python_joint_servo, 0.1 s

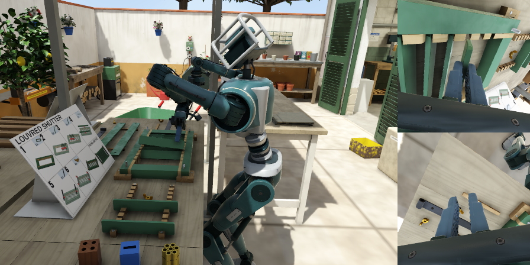R joints 103 78 -82 111 100 -108 -25, 377 -379 187, 0 0 -100, -87 50 0, 16. L joints 115 9 -118 116 -67 99 -72, 308 137 90, -7 65 -76, -20 74 65, 7. Torso joints 353. Base. Camera -117 1287 569, 25 -91 -34, -96 -28 3
right.servo_j([1.794, 1.354, -1.435, 1.938, 1.752, -1.882, -0.430])
right.gripper.move(0.016)
left.servo_j([2.000, 0.165, -2.062, 2.027, -1.176, 1.728, -1.254])
left.gripper.move(0.007)
torso.move(0.353)
base.move(0.000, 0.000, 0.000)

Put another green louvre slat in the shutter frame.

left.servo_j([1.995, 0.171, -2.069, 2.034, -1.186, 1.723, -1.251])
left.gripper.move(0.000)
